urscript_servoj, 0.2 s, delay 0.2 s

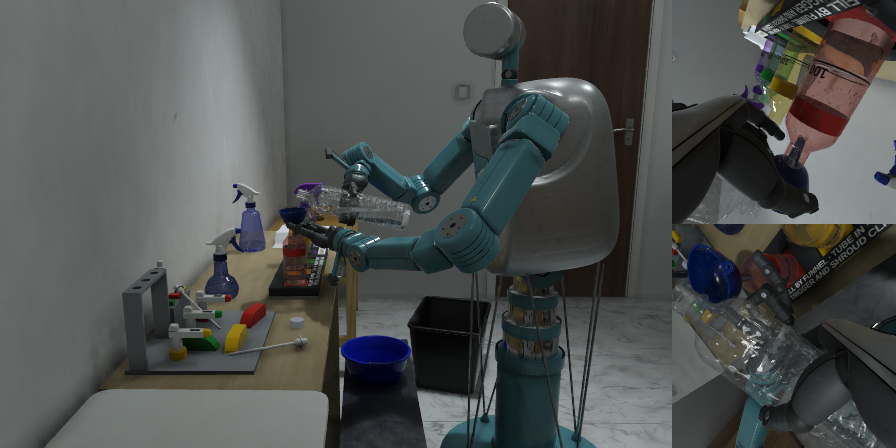R joints 44 15 -36 105 69 -78 130, 463 66 967, -11 99 1, 21 3 -98, 43, tips 12 16 123, 21 77 125, 3 69 128. L joints 45 38 -68 93 -121 -22 59, 593 74 921, 93 -17 34, 12 98 17, 50, tips 15 -2 125, 15 -91 125, 6 -43 74. Torso joints 268. Base. Camera 401 1464 1225, 7 -98 -21, -100 -7 -2
servoj([0.7635, 0.2548, -0.6271, 1.8316, 1.2113, -1.3564, 2.2754]) # right
rq_move(141) # right
set_thumb([0.012, 0.016, 0.123]) # right
set_index([0.021, 0.077, 0.125]) # right
set_middle([0.003, 0.069, 0.128]) # right
servoj([0.7825, 0.6546, -1.1868, 1.6163, -2.1184, -0.3859, 1.0340]) # left
rq_move(122) # left
set_thumb([0.015, -0.002, 0.125]) # left
set_index([0.015, -0.091, 0.125]) # left
set_middle([0.006, -0.043, 0.074]) # left
set_torso([0.268])
set_base([0.000, 0.000, 0.0000])

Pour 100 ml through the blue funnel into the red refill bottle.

servoj([0.7461, 0.2611, -0.6304, 1.8408, 1.1884, -1.3219, 2.2335]) # right
rq_move(179) # right
set_thumb([0.016, 0.039, 0.119]) # right
set_index([0.020, 0.067, 0.124]) # right
set_middle([0.004, 0.048, 0.121]) # right
rq_move(120) # left
